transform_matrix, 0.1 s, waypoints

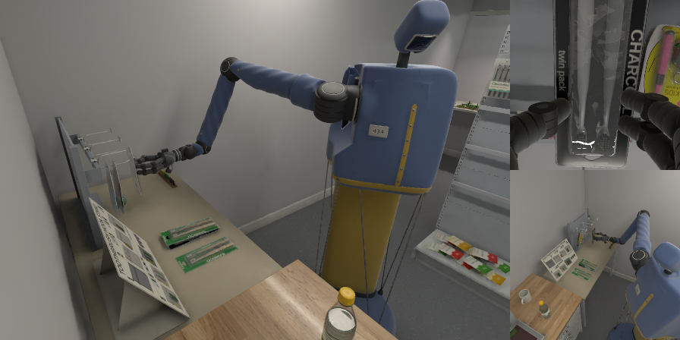R 237 -1074 1026, 81 -58 -4, 58 81 0, 51, tips 0 -37 176, 15 36 178, -15 36 178. Base. Camera 1246 -245 1582, -87 -23 -43, -26 96 2
matrix: -0.032 0.584 0.811 0.237 0.019 0.812 -0.584 -1.074 -0.999 -0.003 -0.037 1.026; gripper: 0.051; thumb: 0.000 -0.037 0.176; index: 0.015 0.036 0.178; middle: -0.015 0.036 0.178
base: 0.000 0.000 0.000

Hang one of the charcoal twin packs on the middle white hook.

matrix: 0.012 0.592 0.806 0.241 -0.006 0.806 -0.592 -1.085 -1.000 0.003 0.013 1.023; gripper: 0.036; thumb: 0.000 -0.017 0.171; index: 0.015 0.020 0.175; middle: -0.015 0.020 0.174
base: 0.000 0.000 0.001
